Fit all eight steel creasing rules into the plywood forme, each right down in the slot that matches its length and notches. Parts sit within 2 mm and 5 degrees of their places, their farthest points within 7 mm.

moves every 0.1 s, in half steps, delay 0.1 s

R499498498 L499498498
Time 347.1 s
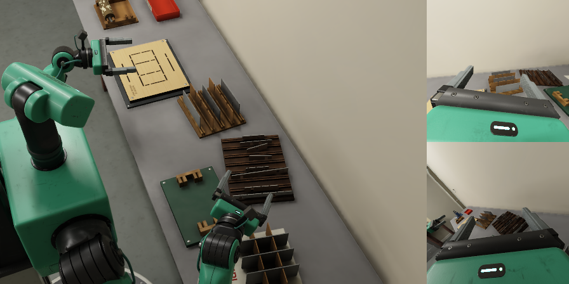C548 R526776464535509593588532464110e488836349 L438783598598507520518518403110e335843543

B498504495
B494514481
B488527463
B484537449
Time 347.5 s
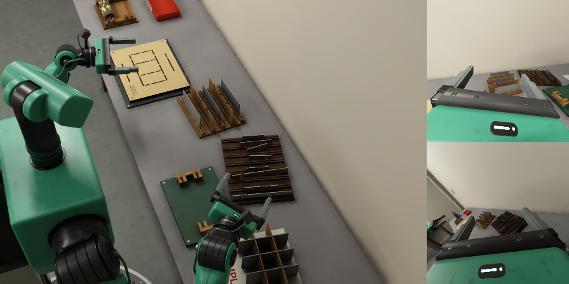C548 R524776461538509592586533461110e483836349 L442783599598507516514518403110e335843547

B481543441
B481544441
L500500500 B484539448
B488529459
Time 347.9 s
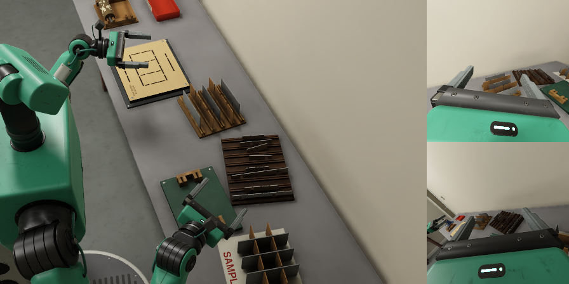C548 R507776454555509583577532445110e444836351 L453783605600507497496517402110e340843575

B493516476
hold
hold
hold
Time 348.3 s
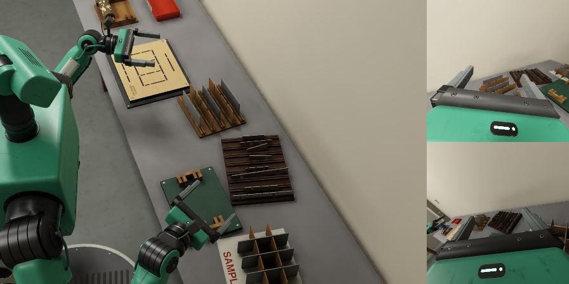C548 R505776452559509580574532442110e437836352 L457783605599507493491518402110e342843580

R496498502
hold
hold
hold
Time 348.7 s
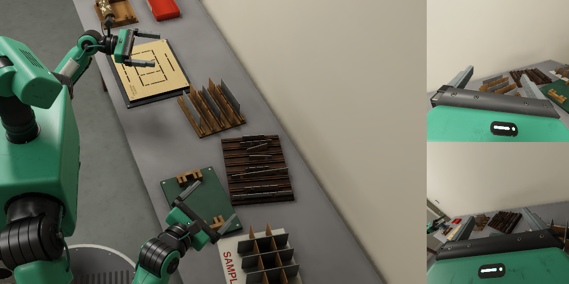C548 R505776452559509580575532442110e437836352 L457783605599507493492518402110e342843580

hold
L520502491499498507460
L547508484499496514460
L574512475499494523460
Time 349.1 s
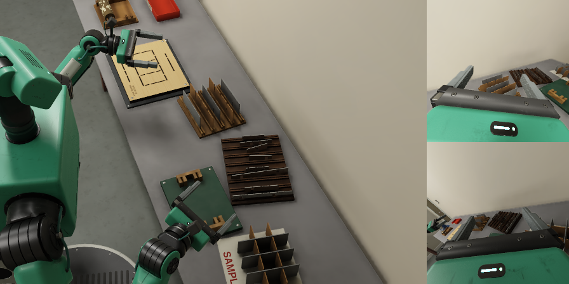C548 R505776452559509580575532442110e437836352 L460784604599511494492517402099e343842582

L596516467499492530460e574454609
L604518464499490533460
L607516461499490533466
L596514465499490530500
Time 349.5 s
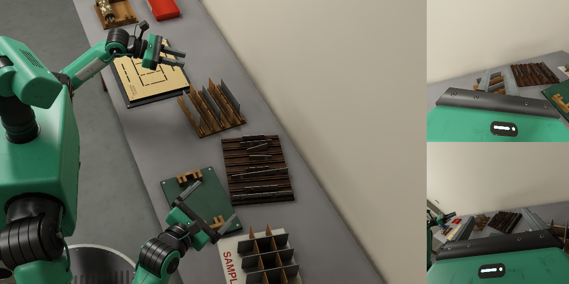C548 R505776452559509580574532442110e437836352 L482788597595533499494514401020e358833604

L588514468497492529500
L578512471497494526500e599398575
L564510475498494522500e588410554
L556508479499494520500e593456522
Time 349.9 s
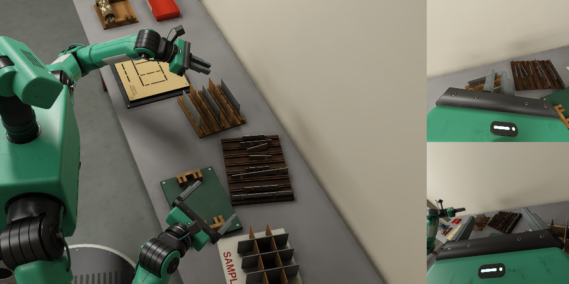C548 R505776452559509580574532442110e437836352 L501791590586551504497512401015e381812624

L556508479498496519500e611512484
L565512468495496522500e630532464
L574516457497494526500e641522457
L579516448497494529500e647508447
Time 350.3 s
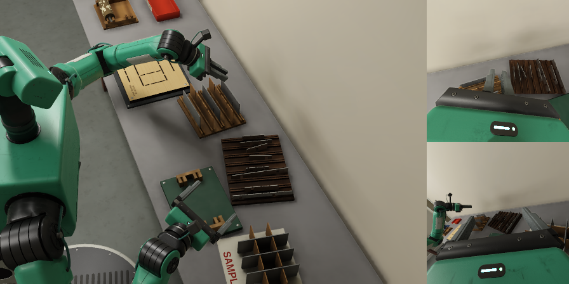C548 R505776452559509580575532442110e437836352 L515794584576565506500510400015e404810623

L582518435496494530500
L577518421495494532500e637478436
L566520412495494532500e618452447
L554522405495494532500e603438453
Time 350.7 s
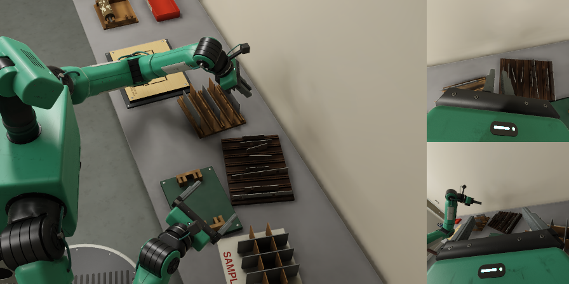C548 R505776452559509580574532442110e437836352 L533799569558581507502507400015e436809610

L542524398493494533500e594434451
L531524389493494533500e587432447
L517524385493494533500e577426447
L501524382492496532500e568426445
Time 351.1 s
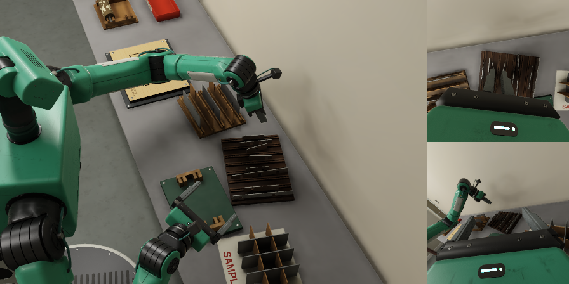C548 R505776452559509580574532442110e437836352 L542805546535594506506505400015e457795599

L489522383492496532500e560430443
L482520390492496532500e552434442
L477516401493496528500e544448443
L476512421494496521500e531468453
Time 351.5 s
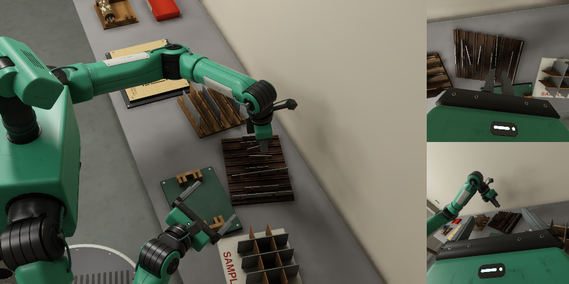C548 R505776452559509580575532442110e437836351 L540810521510599503509502400015e470779587

L480508445495498516500e520488462
L487504471495500509500
L493502489497500503500
hold
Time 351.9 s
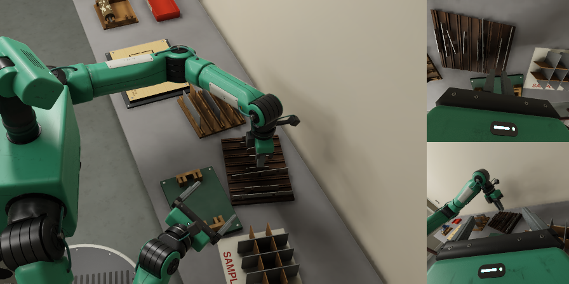C548 R505776452559509580575532442110e437836351 L537812510500600500510500401015e475775579

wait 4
L496498502
hold
hold
hold
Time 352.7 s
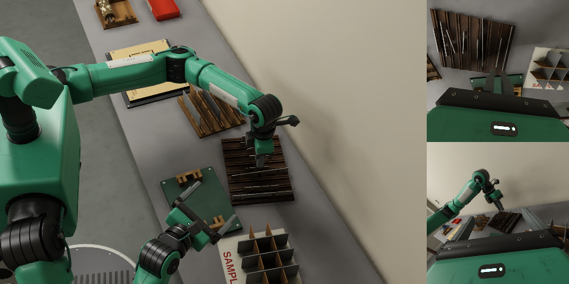C548 R505776452559509580575532442110e437836351 L536812510500600500510500401015e475775579

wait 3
L499514502
L500534503
L503556503
L503568503
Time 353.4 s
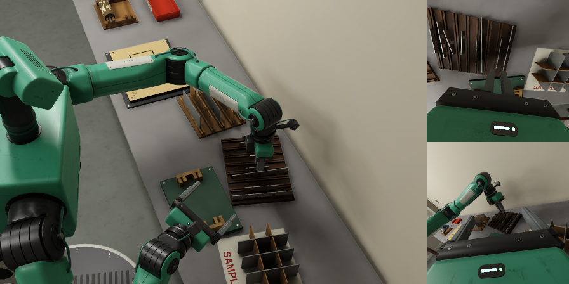C548 R505776452559509580575532442110e437836351 L537819511500600500510500401015e475778579

L502568501500500500500
L502558501
L502540501
L500526500500500500500
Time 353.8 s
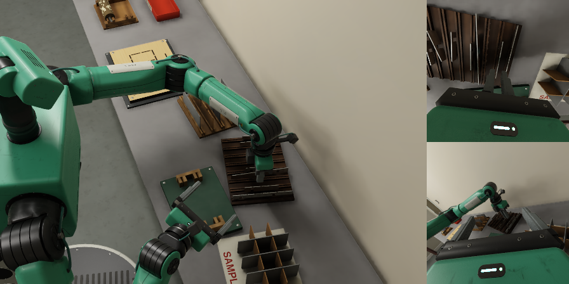C548 R505776452559509580575532442110e437836351 L538832511500600500510500401015e474784579

hold
L497502500
hold
hold
hold
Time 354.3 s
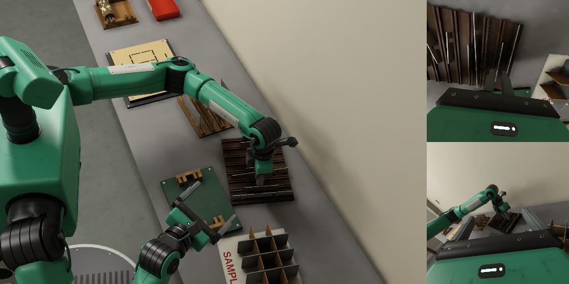C548 R505776452559509580575532442110e437836351 L538834511500600500510500401015e474785578

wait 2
L499514502
L499530502
L499532502
L499524502
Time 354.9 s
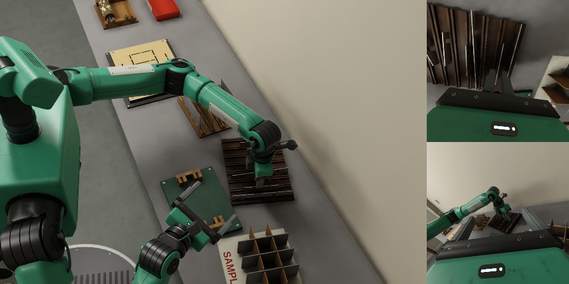C548 R505776452559509580575532442110e437836351 L538839511500600500510500401015e473787578

L497516500
L497514500
hold
L500502500
